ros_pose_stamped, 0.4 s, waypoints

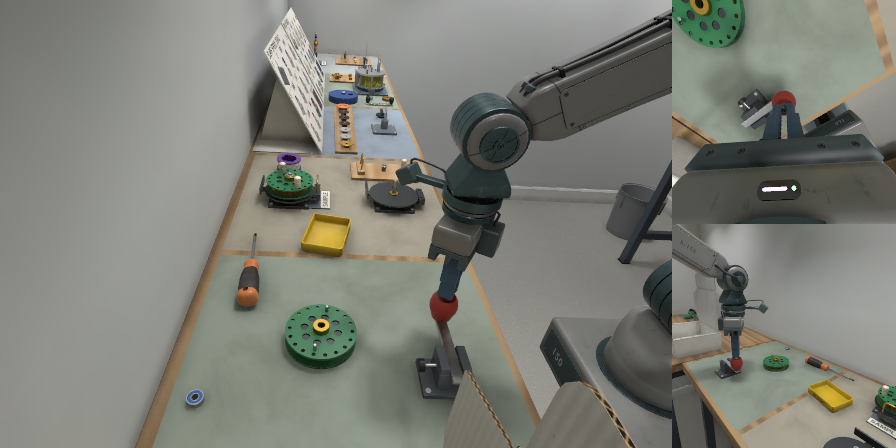R 433 0 964, -1 0 -100, -54 -84 0, 7. Camera 615 439 1348, -4 -83 -55, -100 1 6
pose: {position: {x: 0.4327, y: -0.0002, z: 0.9642}, orientation: {x: -0.960, y: 0.280, z: 0.004, w: 0.001}}
gripper: {position: 0.0075}

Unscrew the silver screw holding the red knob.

pose: {position: {x: 0.4328, y: -0.0001, z: 0.9641}, orientation: {x: -0.910, y: 0.415, z: 0.004, w: 0.001}}
gripper: {position: 0.0225}
